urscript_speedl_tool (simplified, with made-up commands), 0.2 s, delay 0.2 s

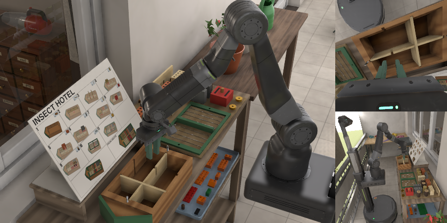R -53 1024 1206, -2 100 1, -66 -1 -75, 24. Base. Camera 1995, 0 58 82, 100 0 0

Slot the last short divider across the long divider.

speedl(in_tool([-0.172, -0.159, 0.007, -0.03, 0.00, 0.54]), a=5)
rq_move(199)
set_base([0.000, 0.000, 0.00])
